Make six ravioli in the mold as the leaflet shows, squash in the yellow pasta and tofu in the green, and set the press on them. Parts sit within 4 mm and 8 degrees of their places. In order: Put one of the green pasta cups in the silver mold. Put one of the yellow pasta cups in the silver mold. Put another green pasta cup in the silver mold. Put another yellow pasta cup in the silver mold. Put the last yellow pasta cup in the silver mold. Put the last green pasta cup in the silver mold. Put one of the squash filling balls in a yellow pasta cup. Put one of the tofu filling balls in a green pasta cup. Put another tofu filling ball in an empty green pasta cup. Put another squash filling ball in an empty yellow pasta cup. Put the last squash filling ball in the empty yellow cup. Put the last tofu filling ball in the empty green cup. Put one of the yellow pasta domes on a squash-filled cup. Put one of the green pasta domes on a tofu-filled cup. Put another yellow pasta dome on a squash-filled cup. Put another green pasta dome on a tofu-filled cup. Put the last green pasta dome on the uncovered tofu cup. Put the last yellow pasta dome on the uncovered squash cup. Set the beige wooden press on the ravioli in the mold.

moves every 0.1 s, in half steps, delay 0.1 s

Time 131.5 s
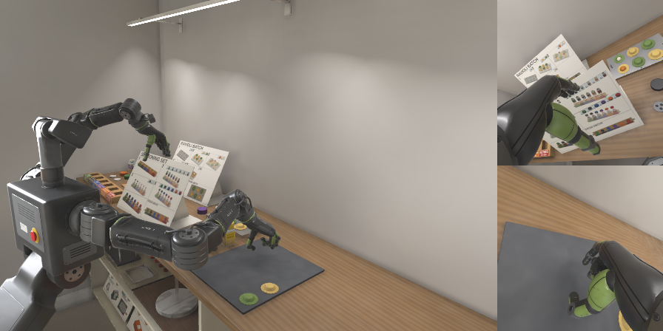C515 R514658524500600501598500518035t515512612i515581612m506544574r490540566l479539560e459616444 L405588592500600500441500419096t515512623i521394624m504394625r487393622l472396602e323561602

R484498394
R481498393500502500500
R478496395500502500500e433492422
R473496396500504500500e428498430
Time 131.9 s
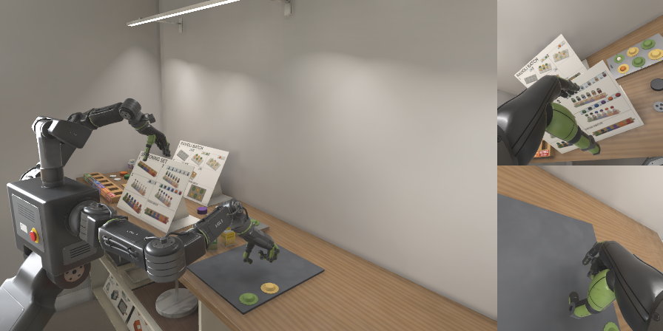C515 R511658500500600501599500516035t515512612i515581612m506544574r490540566l479539560e446613426 L405588592500600500441500419096t515512623i521394624m504394625r487393622l472396602e323561602

R471498400500504500500e427498438
R471500400
R472502404498502501500
R477508427500504500500
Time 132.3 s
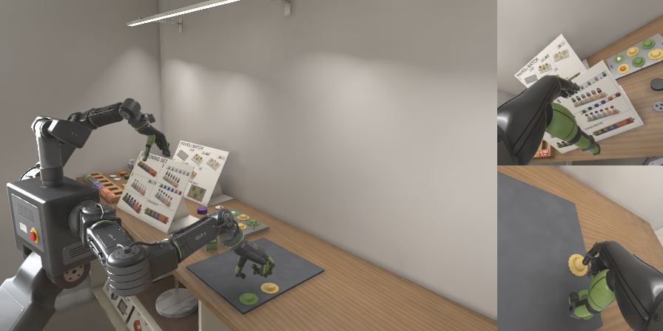C515 R505658476500600501599500513035t515512612i515581612m506544574r490540566l479539560e429612414 L405588592500600500441500419096t515512623i521394624m504394625r487393622l472396602e323561602

R485512455
R493508478
hold
hold
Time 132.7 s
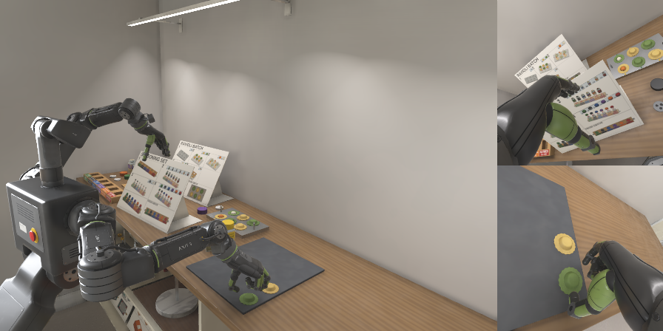C515 R503660469500600501599500512035t515512612i515581612m506544574r490540566l479539560e423612411 L405588592500600500441500419096t515512623i521394624m504394625r487393622l472396602e323561602

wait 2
R498498501
hold
R499500503
hold
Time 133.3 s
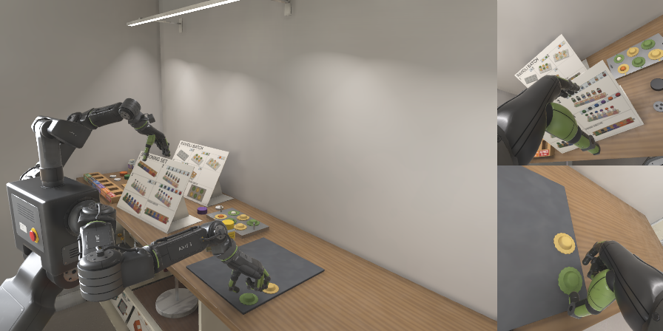C515 R503660469500600501599500512035t515512612i515581612m506544574r490540566l479539560e423611411 L405588592500600500441500419096t515512623i521394624m504394625r487393622l472396602e323561602

hold
hold
R497510502498500501500
R497522502
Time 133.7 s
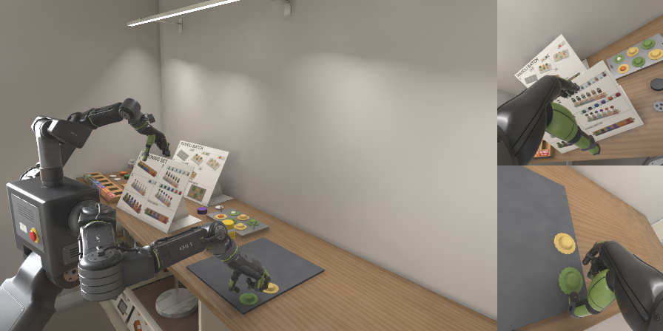C515 R503662470499600501599501512035t515512612i515581612m506544574r490540566l479539560e424611411 L405588592500600500441500419096t515512623i521394624m504394625r487393622l472396602e323561602

R499526503
R498522501
R498518501e499506498
R498514501t501505494i501495495e499508498
